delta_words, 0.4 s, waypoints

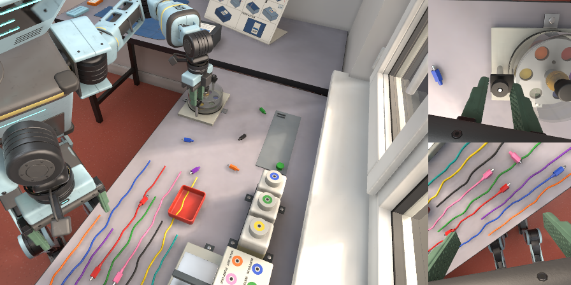R -237 533 270, 0 100 0, -74 0 -67, 110. L -22 641 804, 0 100 0, 55 0 84, 30. Base. Camera 732, 4 73 68, 100 -6 0

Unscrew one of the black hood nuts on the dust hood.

R right 0 L right 0 ccw 50 close 30 B500500500
